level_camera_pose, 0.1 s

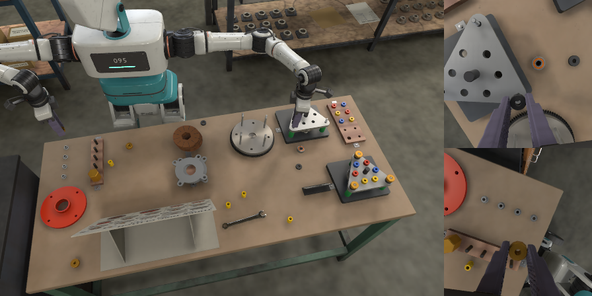R -624 991 721, 0 100 0, -40 0 92, 29. L 302 1033 792, 0 100 0, -14 0 -99, 25. Base. Camera 1157, 0 84 54, 100 0 0
R344748430500600500460500592029 L575758448500600500486500401025 B500500500

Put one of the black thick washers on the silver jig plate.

R344748430500600500460500592000 L575761448500600500486500401000
